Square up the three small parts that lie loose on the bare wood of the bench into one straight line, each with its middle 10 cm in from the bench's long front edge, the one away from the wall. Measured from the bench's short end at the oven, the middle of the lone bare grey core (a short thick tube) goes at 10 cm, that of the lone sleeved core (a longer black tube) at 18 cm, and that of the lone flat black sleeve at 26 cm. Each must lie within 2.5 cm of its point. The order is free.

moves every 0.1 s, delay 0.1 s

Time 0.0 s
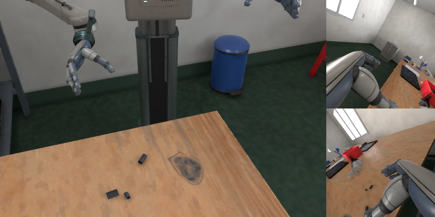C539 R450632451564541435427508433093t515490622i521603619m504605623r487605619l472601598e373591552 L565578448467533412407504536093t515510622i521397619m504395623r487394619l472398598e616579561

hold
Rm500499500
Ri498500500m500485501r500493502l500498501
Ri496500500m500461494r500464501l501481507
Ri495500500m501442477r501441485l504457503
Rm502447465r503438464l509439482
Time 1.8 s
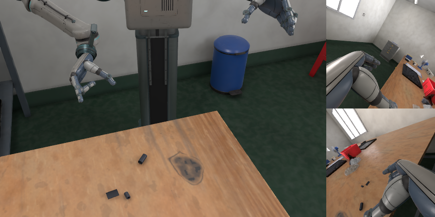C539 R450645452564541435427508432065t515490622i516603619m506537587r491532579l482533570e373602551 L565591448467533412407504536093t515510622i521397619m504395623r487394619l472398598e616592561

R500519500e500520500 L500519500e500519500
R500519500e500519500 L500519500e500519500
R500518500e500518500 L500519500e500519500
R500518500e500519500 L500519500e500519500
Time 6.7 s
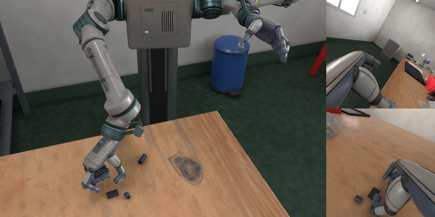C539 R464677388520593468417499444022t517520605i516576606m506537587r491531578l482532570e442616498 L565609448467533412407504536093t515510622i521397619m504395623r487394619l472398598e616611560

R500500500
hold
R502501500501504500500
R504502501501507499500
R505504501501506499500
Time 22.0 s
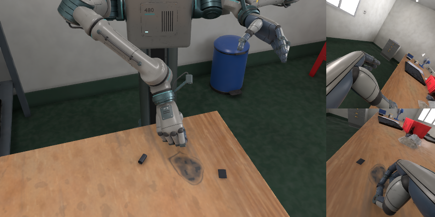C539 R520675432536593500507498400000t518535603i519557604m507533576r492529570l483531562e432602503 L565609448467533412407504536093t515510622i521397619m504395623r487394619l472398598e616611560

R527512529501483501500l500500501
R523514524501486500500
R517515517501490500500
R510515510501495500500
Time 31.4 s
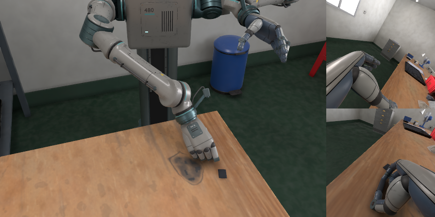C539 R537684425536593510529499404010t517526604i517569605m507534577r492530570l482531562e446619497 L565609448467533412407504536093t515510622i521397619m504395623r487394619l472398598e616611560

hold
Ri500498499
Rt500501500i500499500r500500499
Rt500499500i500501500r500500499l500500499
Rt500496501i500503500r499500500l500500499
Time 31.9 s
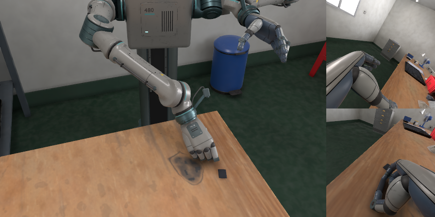C539 R537684425536593510529499404010t518526604i517569605m507534578r492530570l483531562e446619497 L565609448467533412407504536093t515510622i521397619m504395623r487394619l472398598e616611560

Rt499495502i499505500r499500500l500500501
Rt499493502i499507500m500501504r500501503l500500504
Rt498493502i499507500m499502506r500500505l501500505
Rt498493502i500503500m499502507r500500505l501500505
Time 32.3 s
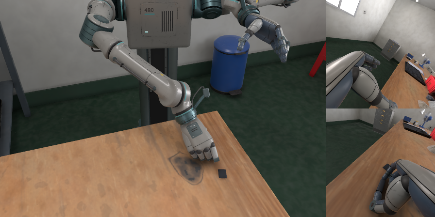C539 R537684425536593510529499404017t518523605i517575605m507534580r491530572l482531564e446619497 L565609448467533412407504536093t515510622i521397619m504395623r487394619l472398598e616611560

Rt497494501m499502505r500501504l501500504
R500502500t496488503i499504504m500501503r500501503l500501502
R500497500t495479512i498511514r500501502l500501502
R500489501t497474514i499511515m500500501l500501502
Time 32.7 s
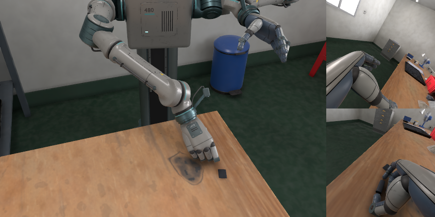C539 R537683425536593510529499404026t516516607i516579607m506536586r492531577l482531568e446619497 L565609448467533412407504536093t515510622i521397619m504395623r487394619l472398598e616611560

R498479504t497480512m500500501l500501502
R496471508i500503504l500501502
R491461515t500503501
R486459522t501509500
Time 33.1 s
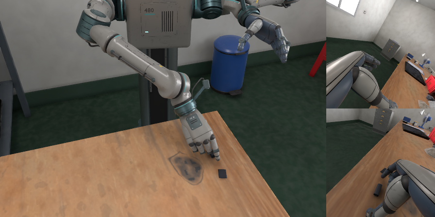C539 R536673427536593510529499404054t513494621i515590621m506536587r491531578l482532570e441610499 L565609448467533412407504536093t515510622i521397619m504395623r487394619l472398598e616611561

R485464523t502510500
R487471520
R492480513t499503500
R495485508t500501500
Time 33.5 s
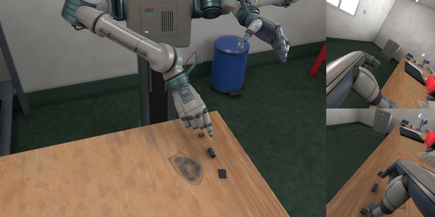C539 R530659436536593509529498404043t515505621i515590622m506536587r491531578l482532570e432601503 L565609448467533412407504536093t515510622i521397619m504395623r487394619l472398598e616611561

R498492504
Rt500500499
hold
Rt500499500
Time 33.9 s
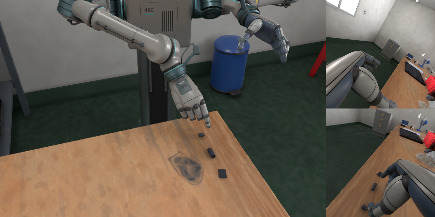C539 R529656437536593509529499404043t515505621i515590622m506536587r491531578l482532570e431600504 L565609448467533412407504536093t515510622i521397619m504395623r487394619l472398598e616611561

hold
hold
hold
hold
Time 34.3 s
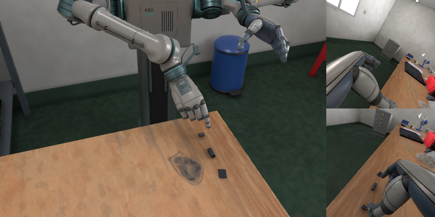C539 R529656437536593510529499404044t515505621i515590622m506536587r491531578l482532570e431600504 L565609448467533412407504536093t515510622i521397619m504395623r487394619l472398598e616611560

hold
hold
hold
hold
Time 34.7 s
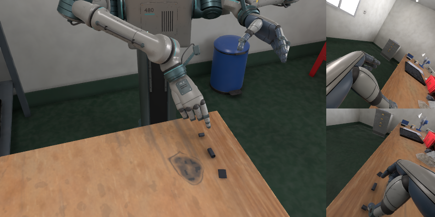C539 R529656437536593510529499404044t515504621i515590622m506536587r491531578l482532570e431600504 L565609448467533412407504536093t515510622i521397619m504395623r487394619l472398598e616611560

done
